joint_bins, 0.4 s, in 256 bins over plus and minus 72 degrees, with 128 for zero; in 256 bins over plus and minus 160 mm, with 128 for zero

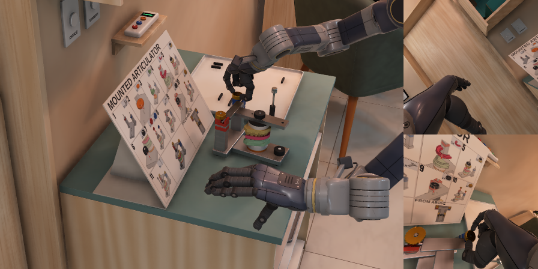R joints 46 53 -80 102 16 -109 90, 491 -256 120, 0 0 -100, 59 -81 0, 14, tips 17 27 106, 18 67 109, 7 45 63, -10 42 56, -22 42 51. L joints 10 39 49 101 45 -94 -57, 532 386 278, 65 -17 -74, -72 19 -67, 96, tips 15 12 123, 21 -106 124, 4 -106 125, -13 -107 122, -28 -104 102. Torso joints 560. Base. Camera 618 1324 1054, -2 -83 -56, -100 0 3

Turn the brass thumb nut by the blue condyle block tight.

158 133 114 141 145 173 75 53 127 126 128 127 132 128 128 127 132 128 128 131 127 128 130 128 128 128 128 128 128 128 255 128 128 128 128 128 128 128 128 128 128 128 128 128 128 128 128 128 128 128
